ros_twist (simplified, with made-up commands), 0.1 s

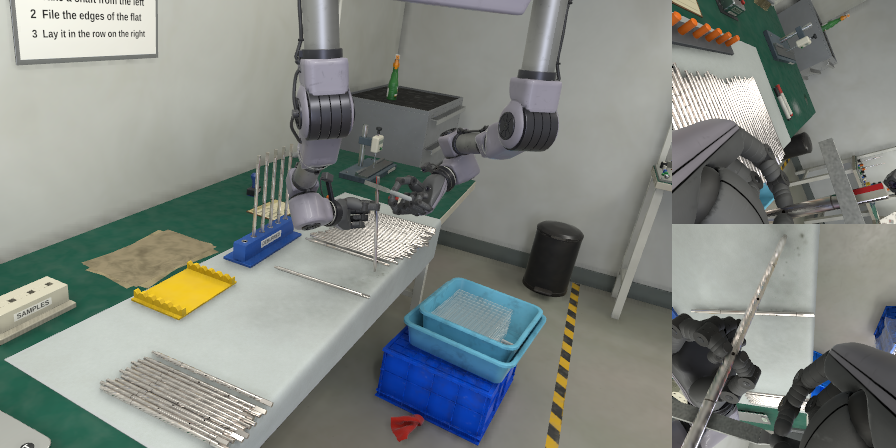R 210 -58 237, -22 95 24, -36 15 -92, 0, tips 15 34 109, 21 52 110, 5 45 62, -12 43 55, -28 40 51. L 271 -57 183, -7 -100 6, -92 9 39, 0, tips 15 -37 108, 21 -53 109, 5 -45 63, -12 -43 56, -28 -40 51. Base. Camera -938 417 646, 89 -27 -38, -24 -96 11

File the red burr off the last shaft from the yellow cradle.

right_twist: {linear: {x: -0.086, y: -0.033, z: 0.002}, angular: {x: 0.00, y: 0.00, z: 0.00}}
right_gripper: {position: 0.000}
right_thumb: {thumb_x: 0.000, thumb_y: 0.000, thumb_z: 0.000}
right_index: {index_x: 0.000, index_y: 0.000, index_z: 0.000}
right_middle: {middle_x: 0.000, middle_y: 0.000, middle_z: 0.000}
right_ring: {ring_x: 0.000, ring_y: 0.000, ring_z: 0.000}
right_little: {little_x: 0.000, little_y: 0.000, little_z: 0.000}
left_twist: {linear: {x: 0.000, y: 0.000, z: 0.000}, angular: {x: 0.00, y: 0.00, z: 0.00}}
left_gripper: {position: 0.000}
left_thumb: {thumb_x: 0.000, thumb_y: 0.000, thumb_z: 0.000}
left_index: {index_x: 0.000, index_y: 0.000, index_z: 0.000}
left_middle: {middle_x: 0.000, middle_y: 0.000, middle_z: 0.000}
left_ring: {ring_x: 0.000, ring_y: 0.000, ring_z: 0.000}
left_little: {little_x: 0.000, little_y: 0.000, little_z: 0.000}
cmd_vel: {linear: {x: 0.000, y: 0.000}, angular: {z: 0.00}}
